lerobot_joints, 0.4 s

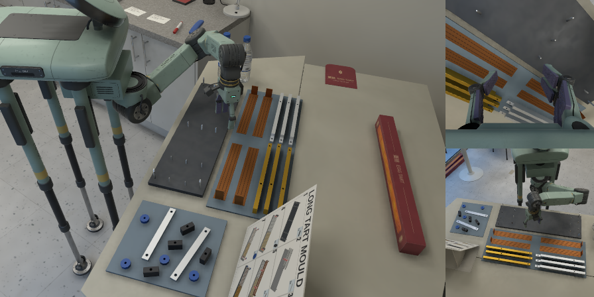R joints -47 111 58 112 56 109 84, 576 -101 134, -1 0 -100, -33 95 0, 83. Torso joints 604. Base. Camera 509 -1084 933, 5 72 -69, 100 -1 5
{"j1.pos": -46.8, "j2.pos": 111.4, "j3.pos": 58.3, "j4.pos": 111.7, "j5.pos": 56.2, "j6.pos": 108.7, "j7.pos": 84.1, "grip.pos": 70, "t1.pos": 604.5, "forward.pos": 0.0, "left.pos": 0.0, "turn_left.pos": 0.0}

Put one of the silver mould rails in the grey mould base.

{"j1.pos": -50.4, "j2.pos": 111.6, "j3.pos": 65.2, "j4.pos": 97.9, "j5.pos": 63.7, "j6.pos": 109.5, "j7.pos": 81.7, "grip.pos": 25, "t1.pos": 604.7, "forward.pos": 0.0, "left.pos": 0.0, "turn_left.pos": 0.0}
